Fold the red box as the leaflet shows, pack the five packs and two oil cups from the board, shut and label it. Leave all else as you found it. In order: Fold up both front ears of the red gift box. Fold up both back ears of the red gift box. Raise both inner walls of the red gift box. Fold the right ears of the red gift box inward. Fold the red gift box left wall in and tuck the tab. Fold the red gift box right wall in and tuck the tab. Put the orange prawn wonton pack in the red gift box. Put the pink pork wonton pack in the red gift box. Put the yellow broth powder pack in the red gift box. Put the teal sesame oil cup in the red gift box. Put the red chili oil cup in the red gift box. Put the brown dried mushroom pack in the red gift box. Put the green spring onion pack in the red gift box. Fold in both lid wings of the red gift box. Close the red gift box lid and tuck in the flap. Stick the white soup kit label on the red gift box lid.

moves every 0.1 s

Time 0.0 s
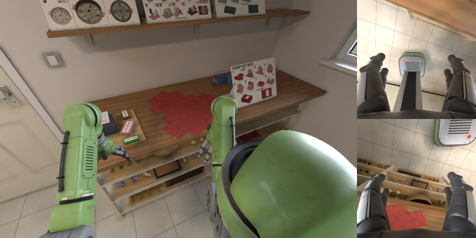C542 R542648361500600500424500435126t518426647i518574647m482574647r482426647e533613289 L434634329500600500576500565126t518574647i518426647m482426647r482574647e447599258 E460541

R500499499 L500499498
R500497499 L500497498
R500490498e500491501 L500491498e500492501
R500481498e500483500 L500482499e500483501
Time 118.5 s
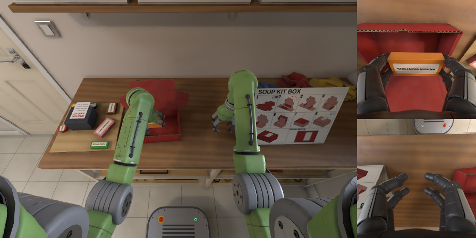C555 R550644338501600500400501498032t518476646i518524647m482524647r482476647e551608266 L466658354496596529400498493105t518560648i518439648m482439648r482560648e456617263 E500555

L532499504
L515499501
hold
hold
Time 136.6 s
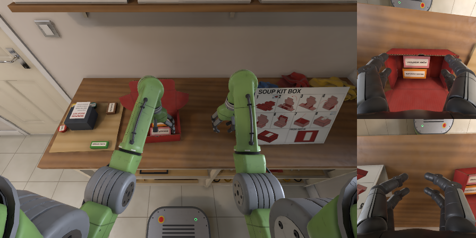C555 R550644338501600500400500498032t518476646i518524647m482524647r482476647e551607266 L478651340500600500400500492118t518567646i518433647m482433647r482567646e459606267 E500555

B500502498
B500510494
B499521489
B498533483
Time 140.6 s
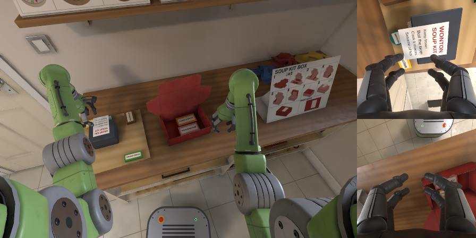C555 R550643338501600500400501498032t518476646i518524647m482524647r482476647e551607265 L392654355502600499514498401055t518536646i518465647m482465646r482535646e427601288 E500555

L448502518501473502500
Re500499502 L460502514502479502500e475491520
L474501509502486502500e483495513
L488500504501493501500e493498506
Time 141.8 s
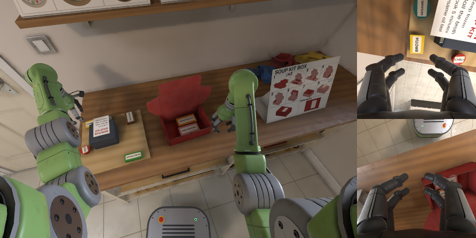C555 R550644338501600500400501498032t518476646i518524647m482524647r482476647e551607265 L373659362500600500542500409051t518534646i518467646m482467646r482533646e416595297 E500555

L501529501
L501531500501501500500
L500529499
L501528498
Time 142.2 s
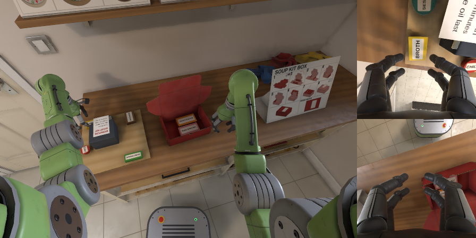C556 R550644338501600500400501498032t518476646i518524647m482524647r482476647e551607265 L373670362500600500541500409053t518534646i518466647m482466646r482534646e415600298 E500555

L501525499
L501519499
L501511499
hold
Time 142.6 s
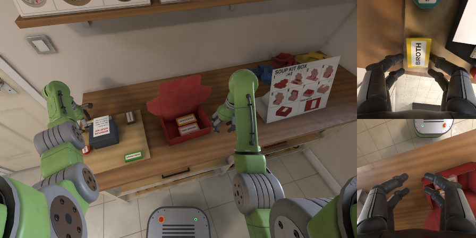C556 R550644338501600500400501498032t518476646i518524647m482524647r482476647e551607265 L373679362500600500541500409053t518534646i518465647m482466646r482535646e415603298 E500555

hold
L501499499
Lt500497500i500503500m500503500r500498500
Lt500492500i500508500m500508500r500492500
Lt500488500i500512500m500512500r500488500
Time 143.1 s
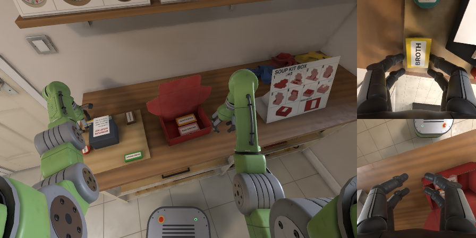C555 R550644338501600500400501498032t518476646i518524647m482524647r482476647e551607265 L373679362500600500541500409047t518531647i518468647m482469646r482532646e415603299 E500555

Lt500488500i500505500m500512500r500488500
Lt500499500i500502499m500507500
Lt500495498i500510497m500504498r500496498
Lt500490496i500520494m500509496r500491496
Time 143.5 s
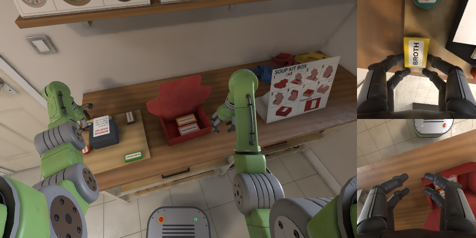C555 R550644338501600500400501498032t518476646i518524647m482524647r482476647e551607265 L373679363500600500541500409041t518527647i518469647m482480646r482521646e415603299 E500555

Lt500486495i500524493m500514494r500487494
Lm500511496r500489496
Lt500484495i500524493m500508497r500493498
Lm500503499
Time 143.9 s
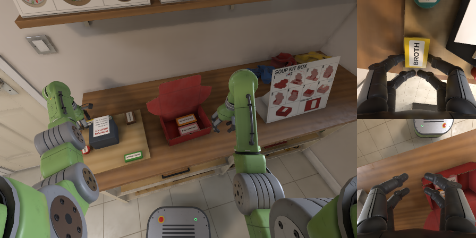C556 R550644338501600500400501498032t518476646i518524647m482524647r482476647e551607265 L373679362500600500541500409039t518526646i518471646m482493641r482508641e415603298 E500555

Lm500501500
hold
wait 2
L502498499
hold
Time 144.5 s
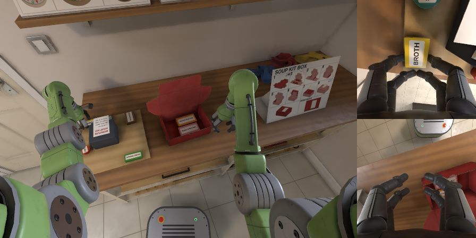C556 R550644338501600500400501498032t518476646i518524647m482524647r482476647e551607265 L373679362500600500541500409039t518526646i518471646m482493641r482508641e415603298 E500555

L502498499
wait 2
L500495499
L498490500
L494484501
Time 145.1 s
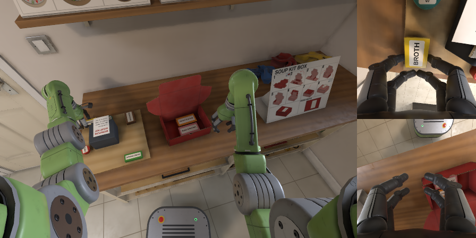C556 R550644338501600500400501498032t518476646i518524647m482524647r482476647e551607265 L373678363500600500541500409039t518526646i518471646m482493641r482508641e415602299 E500555

L491480502
R505500499 L490476502
R511500498e503503502 L491473501
R526499498e506505502 L495470501
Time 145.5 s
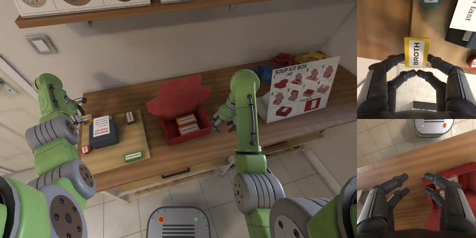C556 R552644338501600500400501498032t518476646i518524647m482524647r482476647e552607265 L369669364500600500541500409039t518526646i518471646m482493641r482508641e413597300 E500555

R540499497e510506505 L500468499
R551500497500501500500e513504506 L505467498
R552500497e514502507 L509470496e505496498
R540499497 L521475492
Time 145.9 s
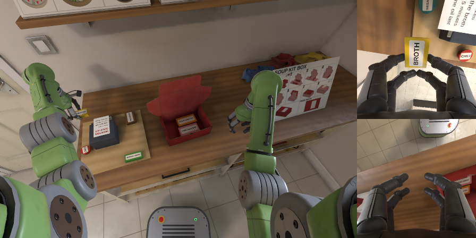C555 R570644338500600500400500499032t518476646i518524647m482524647r482476647e556609267 L369657364499600501541501409039t518526646i518471646m482493641r482508641e413593299 E500555

R524500498 L535484487
R511499498 L550490482499501500500
L560497478
L566500476499501499500
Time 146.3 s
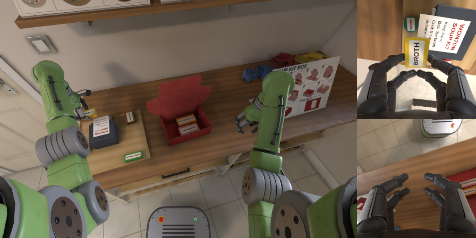C556 R576644337500600500400500499032t518476646i518524647m482524647r482476647e558609267 L387652358499600501540501408039t518526646i518471646m482493641r482508641e426599290 E500555

R501499499 L566500477
L566500478499501499500e533510471
L566501477e530513472
L566502477499501498500
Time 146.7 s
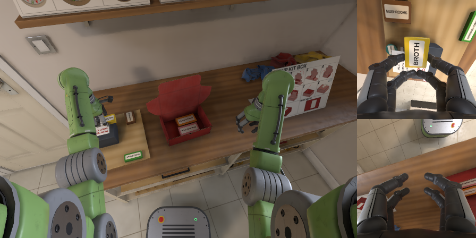C555 R576643338501600500400501499032t518476646i518524647m482524647r482476647e558609268 L414651349498600501539502408039t518526646i518471646m482493641r482508641e440604277 E500555

L565501477499501498500
L564501477
L565501477498501499500
L565501479
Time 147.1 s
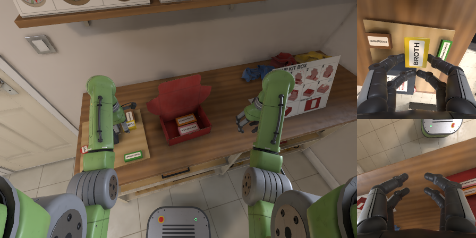C555 R576643338501600500400501499032t518476646i518524647m482524647r482476647e558609268 L440652341499600501538501407039t518526646i518471646m482493641r482508641e449606265 E500555

L565501483499501499500
L564502493
L564503504499501499500
L563503516
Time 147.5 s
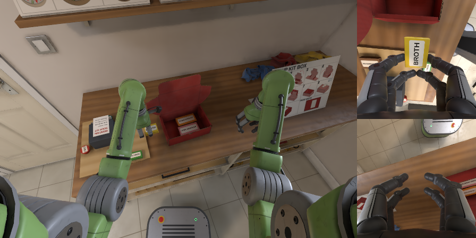C555 R576643338501600500400501499032t518476646i518524647m482524647r482476647e558609268 L462652338499600501537501407039t518526646i518471646m482493641r482508641e455607264 E500555

L563503523500501499500
L563502527
L563502527501501499500
L563502527501501498500
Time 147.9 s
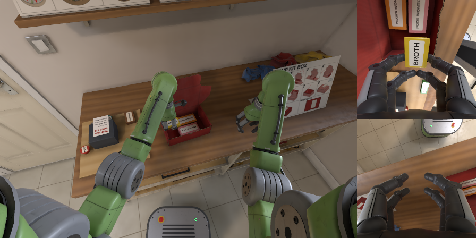C555 R576643338501600500400501499032t518476646i518524647m482524647r482476647e557609268 L491653348498600499536500407039t518526646i518471646m482493641r482508641e465604277 E500555

L562503526501501498500
L557504524501501499500
L549507521
L535509515
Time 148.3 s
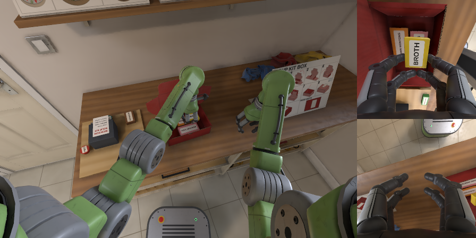C555 R576643337501600500400501499032t518476646i518524647m482524647r482476647e557609268 L513655359498600499534499406039t518526646i518471646m482493641r482508641e478598291 E500555

L520510508
L508506503
hold
hold
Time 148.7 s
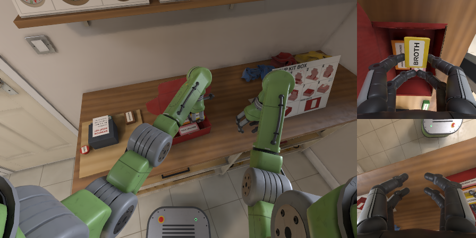C556 R576643337501600500400501499032t518476646i518524647m482524647r482476647e557609268 L519658361499600500534500406039t518526646i518471646m482493641r482508641e481598294 E500555

hold
hold
hold
R499499498 L499500499
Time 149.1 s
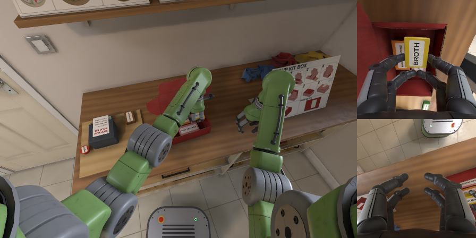C555 R576643337500600500400500499032t518476646i518524647m482524647r482476647e557609268 L519658361499600500534500406039t518526646i518471646m482493641r482508641e481598294 E500555

R499498497 L498500499
Le499520501
hold
hold
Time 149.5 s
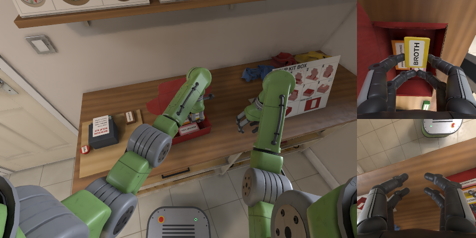C555 R576643337500600500400500499032t518476646i518524647m482524647r482476647e557608267 L519658361499600500534500406039t518526646i518471646m482493641r482508641e481598294 E500555

L498507501e500498502
L497514503
L495523504
L495528504
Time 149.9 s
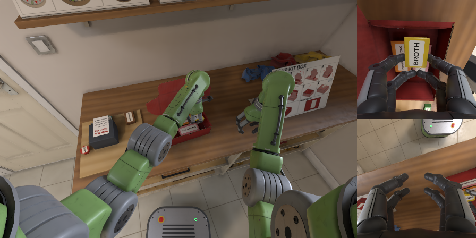C555 R576644337500600500400500499032t518476646i518524647m482524647r482476647e557609267 L518664363499600500534500406039t518526646i518471646m482493641r482508641e481599295 E500555

L496529502
L498524500501499499500
L499516499
L499510498t500487496i500517496
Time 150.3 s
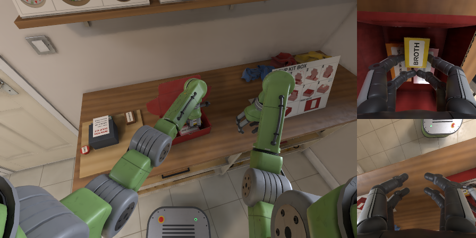C556 R576643337500600500400500499032t518476646i518524647m482524647r482476647e557609267 L517675363500600500535500406039t518526646i518471646m482493641r482508641e481603296 E500555

L499503499t500496499i500506499
Lt500501500i500499500m500499500r500501500
Lt500501500i500499500m500498500r500502500
Lt500502500i500498500m500497500r500502500
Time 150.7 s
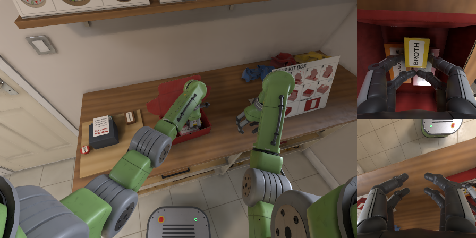C555 R576643337500600500400500499032t518476646i518524647m482524647r482476647e557609268 L517676364500600500535500406043t518528647i518469647m482492641r482508641e481604296 E500555

Lt500502500i500498500m500497500r500503500
Lt500505500i500494500m500491502r500509502
Lt500509500i500490500m500481504r500519504
Lt500510500i500489500m500480505r500520505
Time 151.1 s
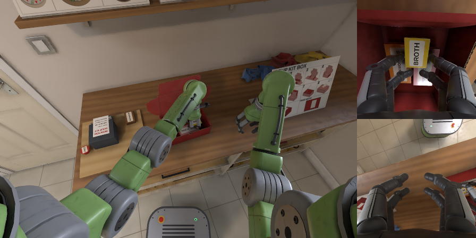C555 R576643337500600500400500499032t518476646i518524647m482524647r482476647e557609267 L517676364500600500535500406052t518534647i518465646m482482643r482518643e481604296 E500555

Lt500505500i500491500m500485503r500515503
Lt500499500i500494500m500492502r500508502
Lt500496500m500496501r500504501
Lt500496500i500499501m500497501r500504501
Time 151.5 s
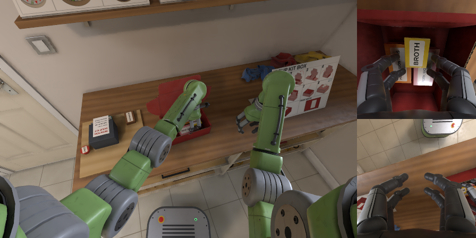C555 R576643337500600500400500499032t518476646i518524647m482524647r482476647e557609267 L517676364500600500535500406064t518537647i518457646m482468646r482532646e481604296 E500555

Li500504500m500497500
Li500507500m500497500r500504500
L499499499i500507500m500497500
L499495499i500506500
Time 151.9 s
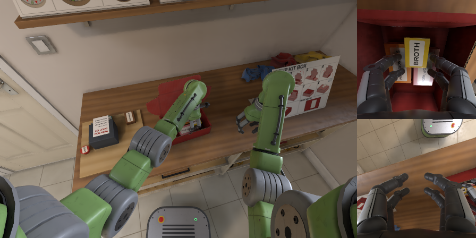C555 R576643337500600500400500499032t518476646i518524647m482524647r482476647e557609267 L517676364500600500535500406058t518535647i518461646m482466646r482534646e481604296 E500555

L499488499
L499478499i500502500m500501500r500499500
L499470497
L497467494500502500500
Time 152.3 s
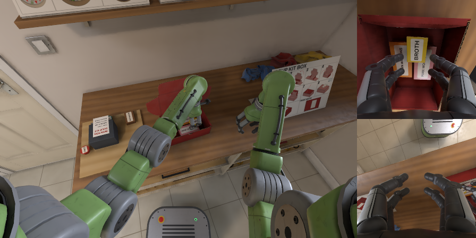C556 R576643337500600500400500499032t518476646i518524647m482524647r482476647e557609267 L517670363500600501535501406053t518535647i518465647m482465647r482535646e481601295 E500555

L491469491500505500500t500501500i500499500m500499500r500501500
L477477485499511501500
L463485480499516501500
L451493475499522500500t500501500i500499500
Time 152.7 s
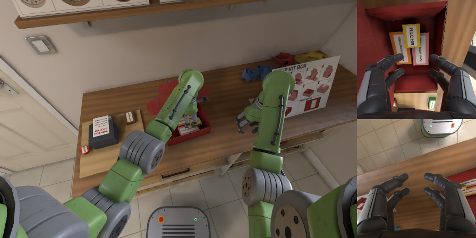C556 R576643337500600500400500499032t518476646i518524647m482524647r482476647e557609267 L509658358500600501522501402054t518535647i518465646m482464647r482536646e475600288 E500555

L442498472499526500500
L439500471499528501500e469518467
L439500471499528501500e472517468
L439501471499528501500
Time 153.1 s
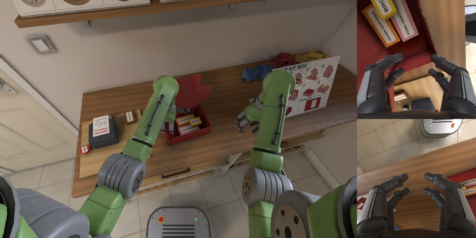C555 R576643337500600500400500499032t518476646i518524647m482524647r482476647e558608268 L487657347500600502485502401056t518536647i518464646m482464647r482536646e463607274 E500555

L439501472498528501500
L440500477498527501500
L441500485499526501500
L443500500499524501500
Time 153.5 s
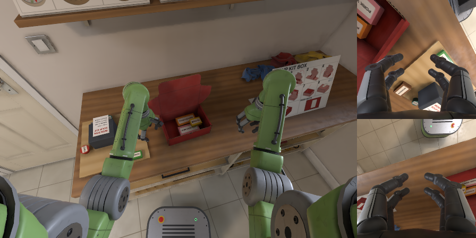C555 R576643337500600500400500499032t518476646i518524647m482524647r482476647e558608268 L463656338501600501449501414056t518536647i518464646m482464647r482536646e454610263 E500555

L444499515499523501500
L446498529500521501500
L447498536500520501500
L447497540500520501500
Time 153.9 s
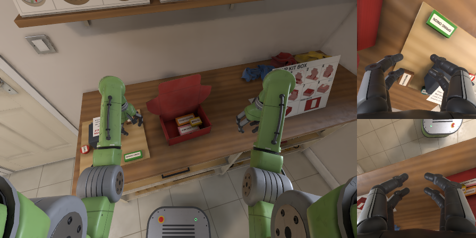C555 R576643337500600500400500499032t518476646i518524647m482524647r482476647e558608268 L441656348501600500426500433056t518536647i518464646m482464647r482536646e449611273 E500555

L446496540501520501500
L447496539501519501500
L448496538501519501500
L449496537501519501500
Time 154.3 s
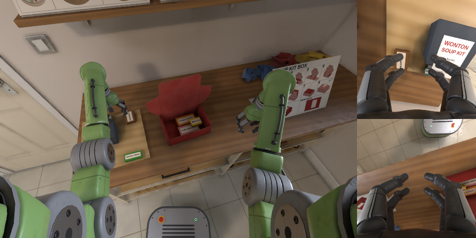C555 R576642337501600500400501499032t518476646i518524647m482524647r482476647e558608267 L422655362501600499412500453056t518536647i518464646m482464647r482536646e439607291 E500555

L453497535502518501500
L464497527502514501500
L475497518502509501500
L488498508
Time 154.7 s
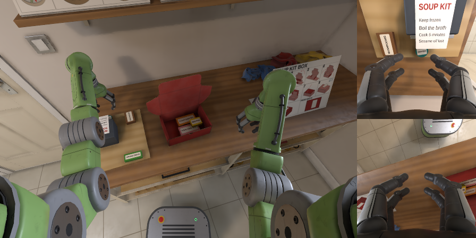C556 R576642337501600500400501499032t518476646i518524647m482524647r482476647e558608267 L405654375501600499403500474056t518536647i518464646m482464647r482536646e430600303 E500555

hold
L500499498501501501500
hold
hold
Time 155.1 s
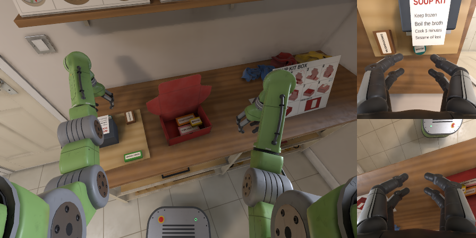C555 R576642337501600500400501499032t518476646i518524647m482524647r482476647e558608267 L403654376500600500403500476056t518536647i518464646m482464647r482536646e429600304 E500555

hold
hold
L501499499
hold
hold
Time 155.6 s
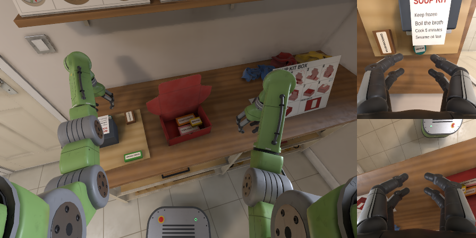C556 R576642337501600500400501499032t518476646i518524647m482524647r482476647e558608267 L403654376500600500403500476056t518536647i518464646m482464647r482536646e430601304 E500555

hold
L497504500t500498500i500503500m500503500r500497500e498495501
L493511501t500494499i500509499m500509499r500491499
L492521501t500498500i500503500m500503500r500497500
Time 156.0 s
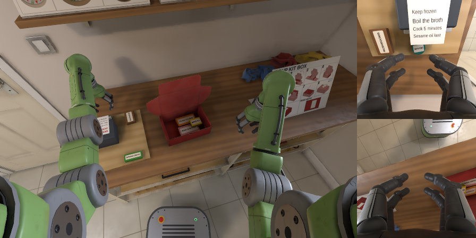C555 R576643337501600500400501499032t518476646i518524647m482524647r482476647e558609267 L401658377500600500403500476047t518532646i518469646m482469646r482531646e429600304 E500555

L495529500t500501500i500498500m500498500r500502500
L498532500r500504501
L500532499
L500529499
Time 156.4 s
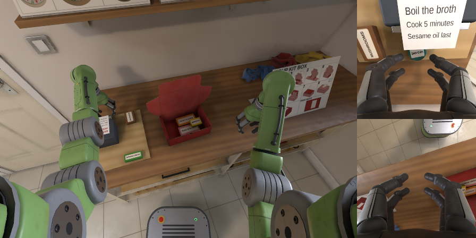C556 R576643337501600500400501499032t518476646i518524647m482524647r482476647e558609267 L401670377500600499403500476052t518534646i518466646m482466646r482534647e428604305 E500555

L501526499
L501519499
L501512499
L500505499
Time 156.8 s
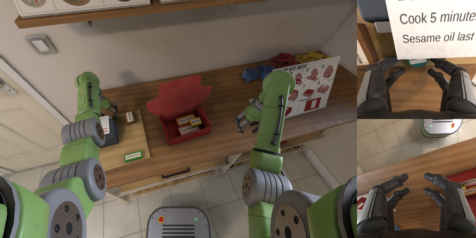C556 R576643337501600500400501499032t518476646i518524647m482524647r482476647e558609267 L401679377500600500403500476052t518534646i518466646m482466646r482534647e428606305 E500555

hold
hold
Lt500498500i500502500m500502500r500497499
Lt500492500i500508500m500508500r500491499
Lt500488500i500512500m500512500r500488500
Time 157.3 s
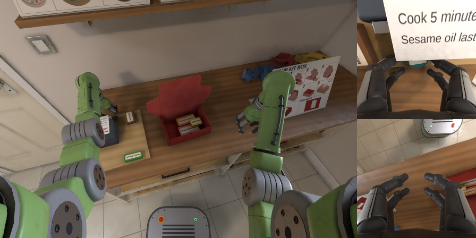C556 R576643337501600500400501499032t518476646i518524647m482524647r482476647e558609267 L400679377500600500403500476047t518531646i518468646m482468646r482531646e428606305 E500555

Lt500488500i500512500m500512500r500489500
Lt500498500i500501500m500504500r500496500
L501499498t500496498i500508497m500504498r500496498
Lt500491496i500517494m500510496r500490496
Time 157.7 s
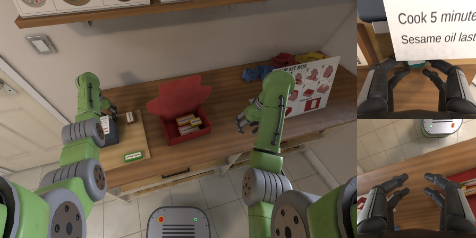C556 R576643337501600500400501499032t518476646i518524647m482524647r482476647e558609267 L400679377500600500403500476038t518526647i518472647m482478646r482522646e428607305 E500555

Lt500487495i500521493m500515494r500485494
Li500519494m500511496r500489496
Lt500485496i500521494m500508498r500492498
hold
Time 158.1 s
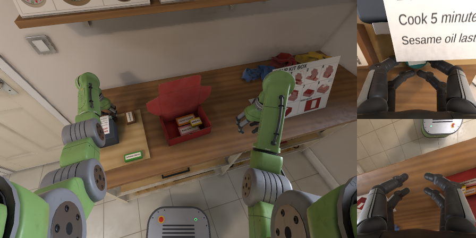C556 R576643337501600500400501499032t518476646i518524647m482524647r482476647e558609267 L400679377500600500403500476035t518525646i518474646m482492641r482508641e428607305 E500555

Lm500502500r500498500
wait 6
L501495499
L501490501
L500485506
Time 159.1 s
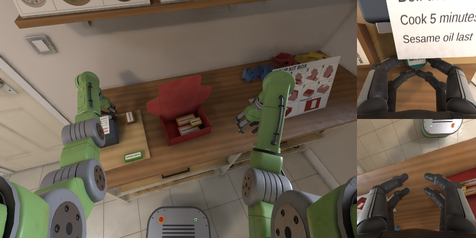C556 R576643337501600500400501499032t518476646i518524647m482524647r482476647e558609267 L401677377500600500403500476035t518525646i518474646m482493641r482507641e428606305 E500555

L500480510
L500473510
L501467508
L502458503500499500500
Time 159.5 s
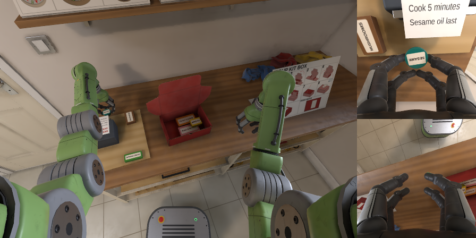C556 R576643337501600500400501499032t518476646i518524647m482524647r482476647e558609267 L400669381500600500403500476035t518525646i518474646m482493641r482507641e427599309 E500555

L505453497500498500500
L514457487500495500500
L525468477500491500500
L537483467499487500500
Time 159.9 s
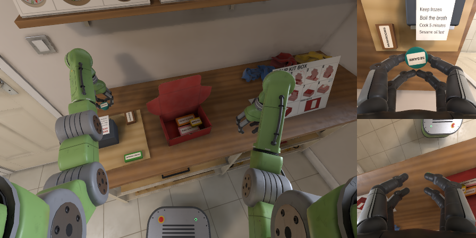C556 R576643337501600500400501499032t518476646i518524647m482524647r482476647e558609267 L406651378499600501405499469035t518525646i518474646m482493641r482507641e431597304 E500555

L547493460499483499500
L552500456499481499500
L554500455499480499500
L553501455498481499500
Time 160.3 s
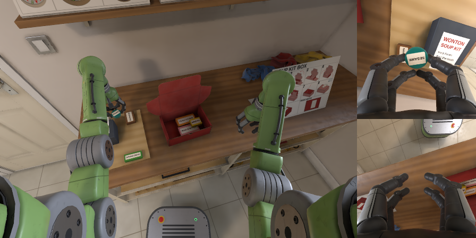C555 R576643337501600500400501499032t518476646i518524647m482524647r482476647e558609267 L425649362499600502416500446035t518525646i518474646m482493641r482507641e442603287 E500555

L553501455498481499500e522507459
L553501455498480498500e520512460
L553501456498480498500
L553501462498480499500
